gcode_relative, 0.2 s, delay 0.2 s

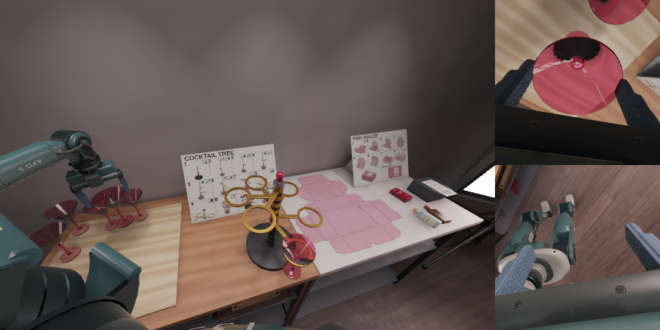R 216 -250 473, 0 0 -100, 0 -100 0, 110. L 275 644 253, 0 0 -100, 90 -44 0, 98. Base. Head 25 34. Camera 109 38 663, 75 35 -56, 43 -90 0

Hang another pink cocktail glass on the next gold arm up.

T2 G91 G1 X31.4 Y-29.4 Z19.4 A-0.3 B-0.1 C-1.8 S95.2
